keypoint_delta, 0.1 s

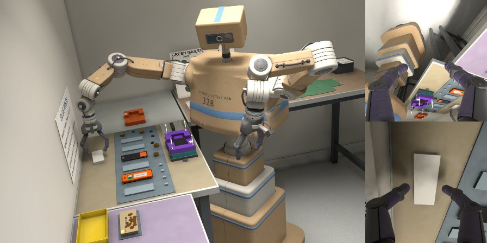R -498 770 1601, 0 100 0, 95 0 31, 59, tips 0 -38 146, 0 37 147. L 144 628 1165, -15 97 20, -80 0 -60, 68, tips 0 43 146, 0 -42 147. Base. Camera 810, -5 39 92, 99 12 0

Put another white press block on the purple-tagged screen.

R499504500501500500501500499t500500500i500500500 L500500500496500497503500503t500501500i500499500 B500500500
